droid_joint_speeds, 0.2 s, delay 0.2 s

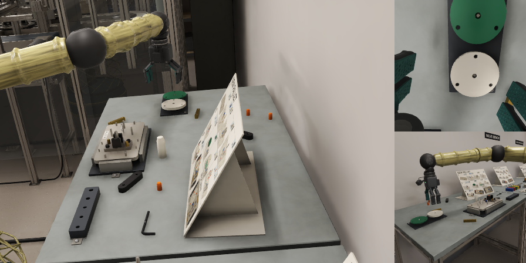R joints 100 24 77 70 -78 -85 -1, 918 -91 116, 0 0 -100, 71 -70 -1, 111. Torso joints 614. Base. Camera 227 -1653 672, 42 80 -42, 86 -50 -8

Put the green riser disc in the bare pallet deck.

[-0.16, -0.36, -0.05, -0.56, 0.02, 0.08, -0.36, 0.01, 0.000, 0.000, 0.000, 0.00]
